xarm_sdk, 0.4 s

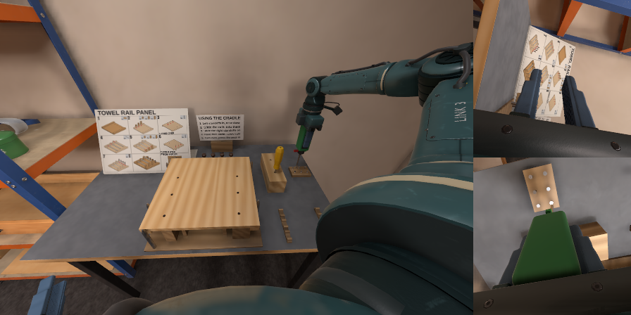R 428 -571 192, -3 0 -100, -87 48 2, 42. L 395 236 111, 100 -2 -2, 2 1 100, 26. Base. Head -32 38. Camera 103 -46 541, 67 -42 -62, -53 -85 0
right.set_servo_cartesian([427.9, -571.3, 192.4, 178.8, -0.9, -119.0])
right.set_gripper_position(324)
left.set_servo_cartesian([395.0, 235.7, 111.0, 91.0, 0.6, 88.8])
left.set_gripper_position(201)
base.move(0.0, 0.0, 0.0)
head.move(-32.0, 38.1)

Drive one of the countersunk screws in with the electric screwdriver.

right.set_servo_cartesian([427.9, -570.9, 191.5, 179.0, -0.8, -118.0])
right.set_gripper_position(246)
left.set_servo_cartesian([394.7, 235.9, 111.2, 91.0, 0.7, 88.8])
base.move(-0.1, 0.0, 0.0)
